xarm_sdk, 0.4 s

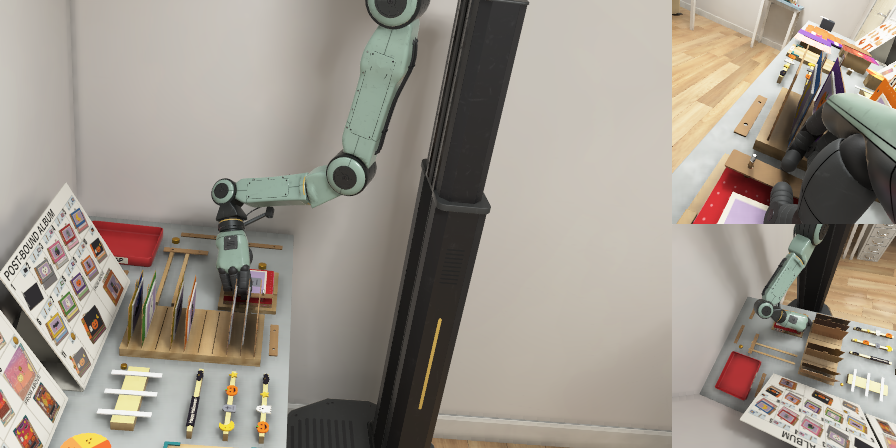R 339 16 33, -25 13 -96, 7 99 11, 6, tips 22 37 129, 24 71 131, 8 54 76, -14 51 68. Base. Camera 326 1595 1071, -10 -88 -46, -99 5 12
arm.set_servo_cartesian([339.5, 16.3, 33.3, 173.2, -15.2, 177.6])
arm.set_gripper_position(43)
arm.move_thumb(21.9, 37.5, 129.5)
arm.move_index(24.1, 70.9, 130.7)
arm.move_middle(8.0, 53.9, 76.0)
arm.move_ring(-13.5, 51.3, 67.6)
base.move(0.0, 0.0, 0.0)

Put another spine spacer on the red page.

arm.set_servo_cartesian([339.3, 16.3, 32.4, 173.2, -15.1, 177.6])
arm.set_gripper_position(41)
arm.move_thumb(22.0, 36.5, 129.5)
arm.move_index(24.1, 71.9, 130.7)
arm.move_middle(8.0, 53.2, 76.6)
arm.move_ring(-13.5, 51.3, 67.5)
base.move(0.3, 0.0, 0.0)
